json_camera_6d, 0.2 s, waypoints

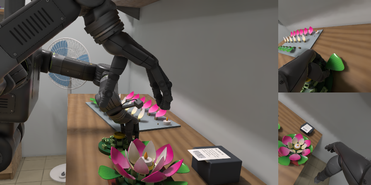R -11 19 509, -7 98 20, 97 1 26, 96, tips 15 -12 123, 21 106 124, 4 106 125, -13 107 122, -28 104 102. L -19 192 976, 16 98 14, -39 19 -90, 9, tips 16 -30 124, 15 -64 125, 7 -45 63, -10 -43 56, -22 -42 51. Base. Camera 425, 6 -98 -21
{"right": {"position": [-0.011, 0.019, 0.509], "rotation": [-0.249, -0.215, 0.944, 0.966, 0.011, 0.258], "gripper": 0.096, "thumb": [0.015, -0.012, 0.123], "index": [0.021, 0.106, 0.124], "middle": [0.004, 0.106, 0.125], "ring": [-0.013, 0.107, 0.122], "little": [-0.028, 0.104, 0.102]}, "left": {"position": [-0.019, 0.192, 0.976], "rotation": [0.908, -0.091, -0.410, -0.388, 0.192, -0.902], "gripper": 0.009, "thumb": [0.016, -0.030, 0.124], "index": [0.015, -0.064, 0.125], "middle": [0.007, -0.045, 0.063], "ring": [-0.010, -0.043, 0.056], "little": [-0.022, -0.042, 0.051]}, "base": [0.000, 0.000, 0.000]}

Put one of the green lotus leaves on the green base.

{"right": {"position": [-0.011, 0.019, 0.509], "rotation": [-0.249, -0.214, 0.944, 0.966, 0.010, 0.257], "gripper": 0.096, "thumb": [0.015, -0.012, 0.123], "index": [0.021, 0.106, 0.124], "middle": [0.004, 0.106, 0.125], "ring": [-0.013, 0.107, 0.122], "little": [-0.028, 0.104, 0.102]}, "left": {"position": [-0.019, 0.192, 0.976], "rotation": [0.908, -0.091, -0.410, -0.388, 0.192, -0.902], "gripper": 0.009, "thumb": [0.015, -0.030, 0.124], "index": [0.015, -0.064, 0.125], "middle": [0.007, -0.044, 0.067], "ring": [-0.010, -0.042, 0.060], "little": [-0.021, -0.041, 0.055]}, "base": [0.000, 0.000, 0.000]}
